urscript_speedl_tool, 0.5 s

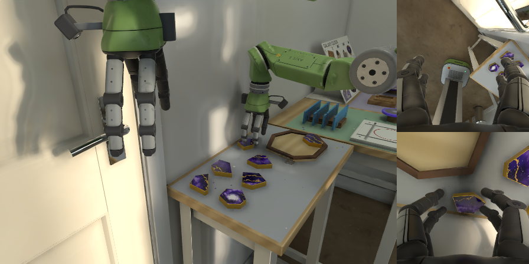R 177 392 842, -3 100 2, -47 1 -88, 63, tips 18 -39 147, 18 39 147, -18 40 147, -18 -40 147. L -77 140 356, 0 100 0, 2 0 100, 126, tips 18 74 147, 18 -74 147, -18 -74 147, -18 74 147. Base. Camera 432, -1 41 91, 100 2 0

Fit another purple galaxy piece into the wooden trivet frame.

speedl(in_tool([-0.033, 0.017, 0.007, 0.00, -0.01, -0.19]), a=5) # right
rq_move(128) # right
set_thumb([0.000, 0.000, 0.000]) # right
set_index([0.000, 0.000, 0.000]) # right
set_middle([0.000, 0.000, 0.000]) # right
set_ring([0.000, 0.000, 0.000]) # right
speedl(in_tool([0.000, 0.000, 0.000, 0.00, 0.00, 0.00]), a=5) # left
rq_move(0) # left
set_thumb([0.000, 0.000, 0.000]) # left
set_index([0.000, 0.000, 0.000]) # left
set_middle([0.000, 0.000, 0.000]) # left
set_ring([0.000, 0.000, 0.000]) # left
set_base([0.000, 0.000, 0.000])
